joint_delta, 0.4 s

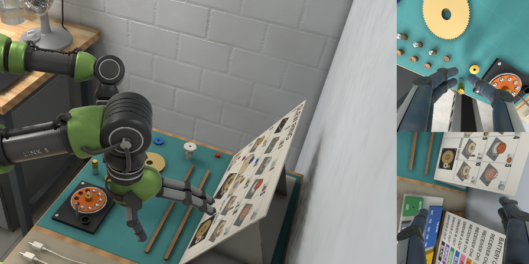R joints -17 20 88 0 -109 0, 639 -47 234, 59 19 -78, 75 23 62, 126, tips 0 -75 146, 12 74 147, -12 74 147. L joints 16 -11 96 40 -85 87, 392 240 59, 0 0 -100, 31 -95 0, 18, tips 0 18 146, 12 -17 147, -12 -17 146. Torso joints 839. Camera 736 -551 854, -11 77 -62, 97 23 11

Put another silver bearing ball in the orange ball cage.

Ri500500500m500500500 L546480517498604616499t500500499i500500500m500499500
